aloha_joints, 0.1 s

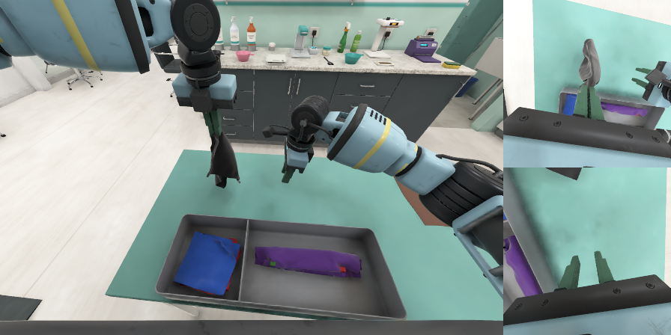R joints 97 26 -71 87 -103 94 -27, 550 -106 933, 2 13 -99, 99 -10 1, 28. L joints 142 20 -107 85 113 -83 52, 541 86 1104, 10 -2 -100, -14 -99 0, 2. Torso joints 435. Base. Head 0 46. Camera 179 0 1347, 70 0 -72, 0 -100 0
[2.477, 0.356, -1.870, 1.484, 1.966, -1.447, 0.912, 0.02, 1.691, 0.453, -1.237, 1.519, -1.792, 1.636, -0.464, 0.26, 0.435, 0.000, 0.000, 0.000, -0.001, 0.801]

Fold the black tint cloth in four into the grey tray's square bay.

[2.442, 0.365, -1.882, 1.517, 1.930, -1.408, 0.935, 0.03, 1.692, 0.453, -1.237, 1.520, -1.792, 1.636, -0.464, 0.26, 0.435, 0.000, 0.000, 0.000, -0.001, 0.801]
